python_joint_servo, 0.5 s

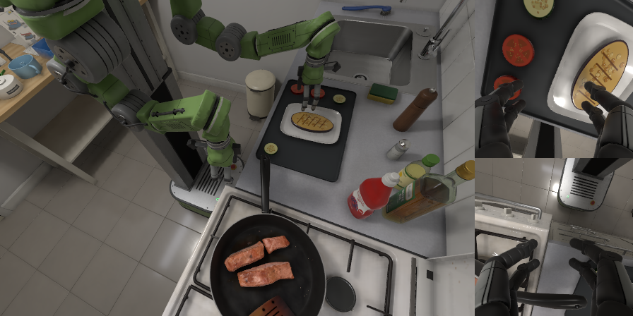R joints 4 -57 95 79 105 164 -3, 360 -217 98, 0 0 -100, -25 97 0, 49, tips 18 -33 146, 18 33 146, -18 33 146, -18 -33 146. L joints 0 -13 77 48 122 146 -126, 508 194 64, 0 -1 -100, 39 -92 1, 96, tips 18 56 147, 18 -56 147, -18 -56 147, -18 56 147. Torso joints 743. Base. Camera 561 -468 681, -27 44 -86, 92 39 -9
right.servo_j([0.072, -0.988, 1.666, 1.382, 1.841, 2.869, -0.052])
right.gripper.move(0.049)
right.move_thumb(0.018, -0.033, 0.146)
right.move_index(0.018, 0.033, 0.146)
right.move_middle(-0.018, 0.033, 0.146)
right.move_ring(-0.018, -0.033, 0.146)
left.servo_j([-0.006, -0.222, 1.344, 0.835, 2.121, 2.555, -2.193])
left.gripper.move(0.096)
left.move_thumb(0.018, 0.056, 0.147)
left.move_index(0.018, -0.056, 0.147)
left.move_middle(-0.018, -0.056, 0.147)
left.move_ring(-0.018, 0.056, 0.147)
torso.move(0.743)
base.move(0.000, 0.000, 0.000)

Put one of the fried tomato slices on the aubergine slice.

right.gripper.move(0.050)
right.move_thumb(0.018, -0.033, 0.147)
left.servo_j([0.152, -0.389, 1.410, 0.961, 2.063, 2.618, -2.058])
left.gripper.move(0.097)
left.move_ring(-0.018, 0.057, 0.147)
